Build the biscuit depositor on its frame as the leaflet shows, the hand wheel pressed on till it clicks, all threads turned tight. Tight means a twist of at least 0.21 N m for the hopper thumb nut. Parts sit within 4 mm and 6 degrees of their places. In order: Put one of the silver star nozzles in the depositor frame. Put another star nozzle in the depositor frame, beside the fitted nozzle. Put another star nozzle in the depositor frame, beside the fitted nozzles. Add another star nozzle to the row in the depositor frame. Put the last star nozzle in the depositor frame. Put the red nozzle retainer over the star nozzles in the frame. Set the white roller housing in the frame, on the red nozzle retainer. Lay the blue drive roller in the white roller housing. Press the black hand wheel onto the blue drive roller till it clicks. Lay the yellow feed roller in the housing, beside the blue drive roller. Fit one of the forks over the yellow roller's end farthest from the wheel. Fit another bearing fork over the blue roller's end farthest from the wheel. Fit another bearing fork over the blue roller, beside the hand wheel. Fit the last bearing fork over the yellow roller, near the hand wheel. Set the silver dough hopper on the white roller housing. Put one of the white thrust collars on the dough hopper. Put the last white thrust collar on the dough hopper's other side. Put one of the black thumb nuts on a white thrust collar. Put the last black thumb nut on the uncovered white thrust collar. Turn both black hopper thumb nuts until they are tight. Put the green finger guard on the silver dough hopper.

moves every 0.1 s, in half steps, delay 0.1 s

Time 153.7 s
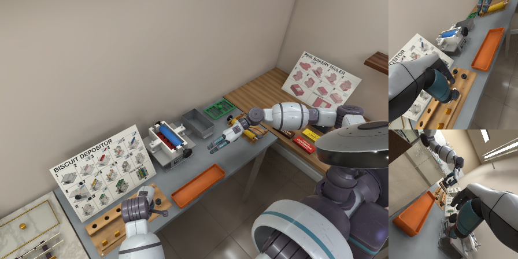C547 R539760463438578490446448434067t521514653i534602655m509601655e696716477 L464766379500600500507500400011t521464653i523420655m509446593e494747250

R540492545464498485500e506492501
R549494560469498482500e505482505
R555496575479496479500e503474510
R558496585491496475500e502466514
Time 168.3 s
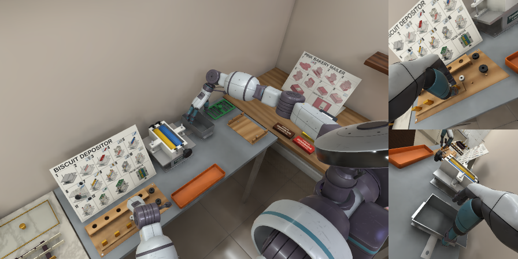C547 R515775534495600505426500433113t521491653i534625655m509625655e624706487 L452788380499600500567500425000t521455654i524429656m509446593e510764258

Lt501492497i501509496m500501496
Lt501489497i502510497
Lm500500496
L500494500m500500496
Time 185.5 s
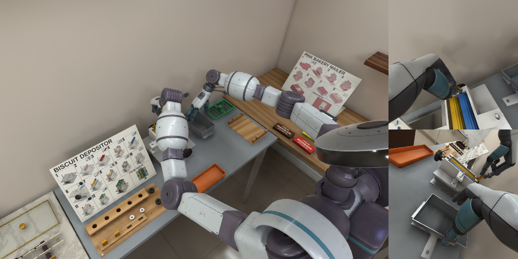C547 R515775534495600505426500433113t521491653i534625655m509625655e624706487 L463753506498600501572502430000t521453653i524429655m509444578e496732377

L498504498502498502500
hold
hold
L498504498502498502500
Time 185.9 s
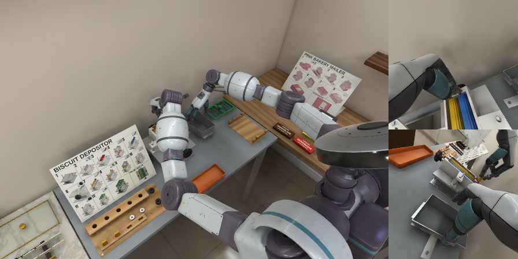C547 R515775534495600505426500433113t521491653i534625655m509625655e624706487 L463754506497600502572504431000t521453653i524429655m509444578e496733377

L498504498503494504500
L498506498
L500506500
L500506498
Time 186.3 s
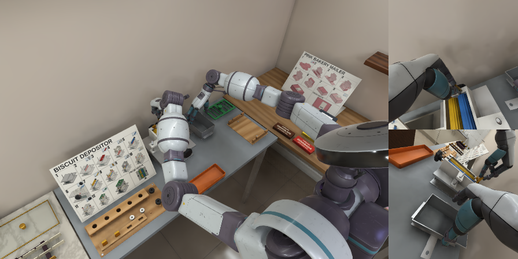C547 R515775534495600505426500433113t521491653i534625655m509625655e624706487 L462755506496600504574505433000t521453653i524429655m509444578e497734376

L500508500
L500508500
L500508500
hold
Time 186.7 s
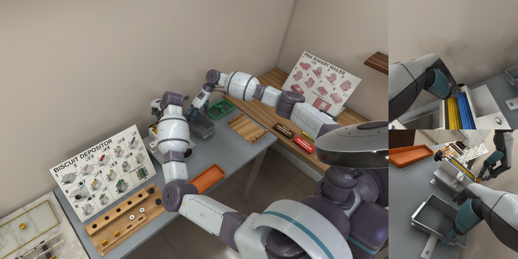C547 R515775534495600505426500433113t521491653i534625655m509625655e624706487 L462756506496600504574505433000t521453653i524429655m509444578e497735376

hold
Lt503492498
hold
L500502500
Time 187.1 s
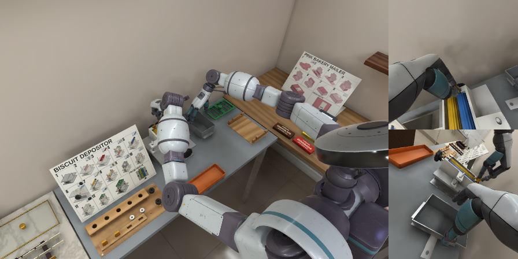C547 R515775534495600505426500433113t521491653i534625655m509625655e624706487 L462756506496600504574505433000t522453653i524429655m509444578e497735376

L500512500
L500524500e499506492
L500528500
L500522500
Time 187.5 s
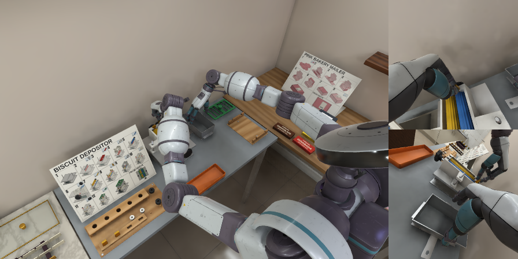C547 R515775534495600505426500433113t521491653i534625655m509625655e624706487 L462760506496600503574505433000t522453653i524429655m509444578e497736375

L500512500
hold
hold
hold
Lt502494498i501507498
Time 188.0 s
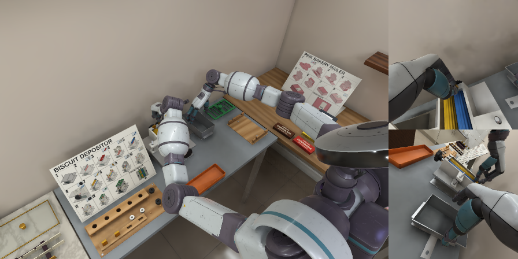C547 R515775534495600505426500433113t521491653i534625655m509625655e624706487 L462762506496600503574505433000t522453653i524429655m509444578e498737375

Lt500498499i500502499
L500500500t500501500i500499500
hold
Lt500501500i500499500
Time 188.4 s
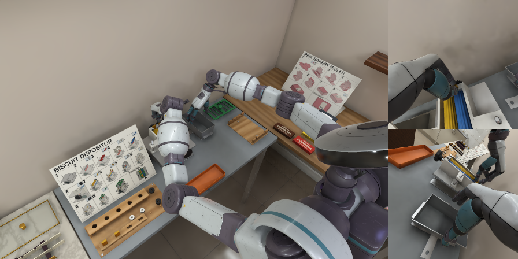C547 R515775534495600505426500433113t521491653i534625655m509625655e624706487 L462762506496600503574505433000t522454653i524428655m509444578e498737375

Li500499500
Lt500503500i499497500
Lt500507500i499494500m500502503
Lt500508500i499493500m500501505
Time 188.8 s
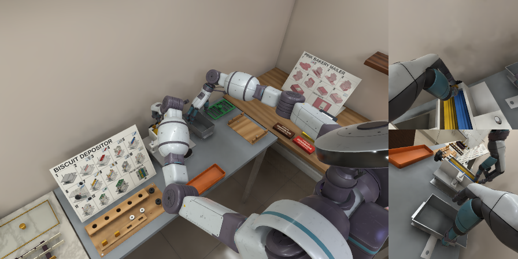C547 R515775534495600505426500433113t521491653i534625655m509625655e624706487 L462762506496600503574505433001t522456653i524426655m509444578e498737375

Lt500506500m500501510
hold
Lt500502500m500500504
L500496500m500500503
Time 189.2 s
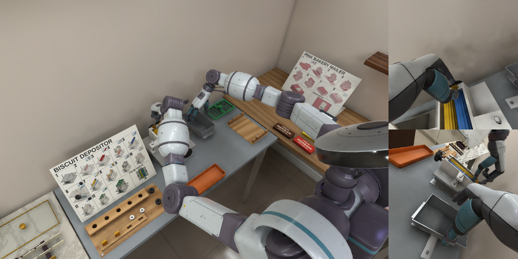C547 R515775534495600505426500433113t521491653i534625655m509625655e624706487 L462762506496600503574505433010t522463653i523420655m509446588e498737375

L502474498
L505448489m499500503
L512430466500502500500m499500503
L522434438498504498500
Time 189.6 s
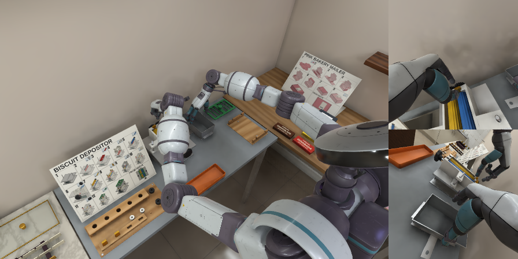C547 R515775534495600505426500433113t521491653i534625655m509625655e624706487 L463755504496600504574506433011t521464653i523419655m509446591e496735375

L533456415495506497500e472522443
L539478402495508497500e472534429
L538494396495508497500m500499500e478540424
L538500394495506497500e482540424
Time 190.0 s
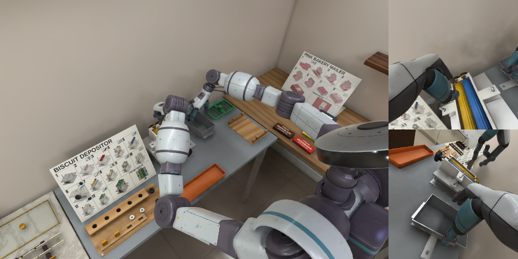C547 R515775534495600505426500433113t521491653i534625655m509625655e624706487 L470746485496600503570505429011t521464653i523419655m508446593e491740363

L530502393495506495500e483534420
L521506390493506495500
L505512388494506497500
L491518388495504497500
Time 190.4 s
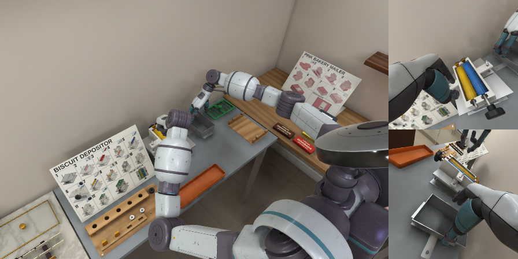C547 R515775534495600505426500433113t521491653i534625655m509625655e624706487 L476747459498600501567502426011t521464653i523419655m508445593e486750340

L477524392
L466528396
L456532399
L450532402e487500387
